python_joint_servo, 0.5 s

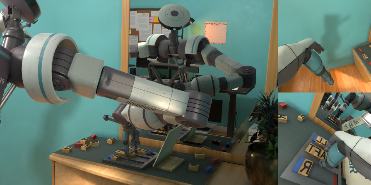R joints 74 68 -75 123 26 -68 80, 622 -309 60, 1 0 -100, 98 -22 1, 28, tips 21 24 153, 22 92 155, 9 54 91. L joints 98 57 -41 114 65 -99 43, 703 304 485, 0 0 -100, -100 0 0, 119, tips 22 14 152, 30 -130 154, 6 -130 154. Torso joints 447. Camera -969 -748 649, 95 24 -17, 25 -97 3
right.servo_j([1.300, 1.181, -1.302, 2.148, 0.462, -1.190, 1.392])
right.gripper.move(0.028)
right.move_thumb(0.021, 0.024, 0.153)
right.move_index(0.022, 0.092, 0.155)
right.move_middle(0.009, 0.054, 0.091)
left.servo_j([1.712, 0.993, -0.721, 1.990, 1.133, -1.729, 0.747])
left.gripper.move(0.119)
left.move_thumb(0.022, 0.014, 0.152)
left.move_index(0.030, -0.130, 0.154)
left.move_middle(0.006, -0.130, 0.154)
torso.move(0.447)

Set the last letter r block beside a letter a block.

right.servo_j([1.311, 1.189, -1.289, 2.162, 0.484, -1.204, 1.380])
right.gripper.move(0.030)
right.move_middle(0.009, 0.054, 0.092)
